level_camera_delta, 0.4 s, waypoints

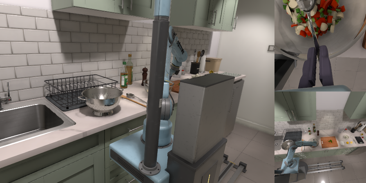R 261 289 1338, -26 93 27, 51 -10 85, 7. Base. Camera 1351, 1 29 96, 100 -5 0

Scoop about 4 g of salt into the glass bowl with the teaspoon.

R494486500498502467494 B500500500
